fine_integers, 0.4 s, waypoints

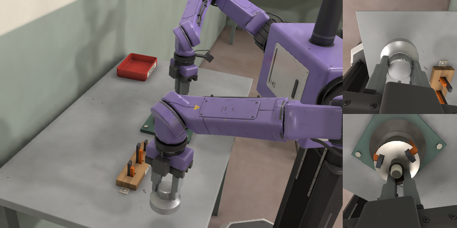R 389 -174 113, -1 1 -100, 35 -94 -1, 15. L 520 256 115, 0 -1 -100, 77 -64 0, 40. Base. Camera 674 861 722, -20 -82 -54, -98 19 7
38914,-17433,11257,-30845,-5579,121,1515,52044,25557,11548,28390,13311,-53,4016,0,0,0

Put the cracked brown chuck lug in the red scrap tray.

38925,-17461,13933,-30846,-5579,93,5,52037,25542,11616,28390,13311,-49,3020,-5,0,4
